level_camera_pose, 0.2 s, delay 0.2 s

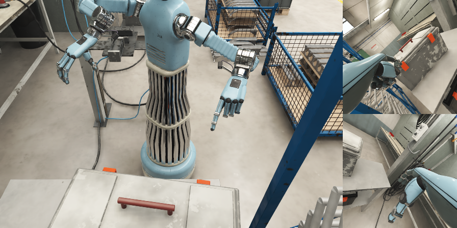R -375 601 900, 0 100 0, -70 0 -71, 108, tips 16 23 126, 25 155 127, 7 155 127, -11 156 122, -28 156 103. L 197 670 710, -4 99 -13, 41 14 90, 0, tips 35 -118 86, 32 -167 127, 6 -63 69, -9 -58 64, -21 -58 56. Camera 1012, 0 68 74, 100 0 0
R406650475500600500430500429108t500500500i500500500m500500500r500500500l500500500 L549667427496599487541514590000t500500500i500500500m500500500r500500500l500500500

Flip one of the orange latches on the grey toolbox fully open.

L541673406496598479526521594000l501500500
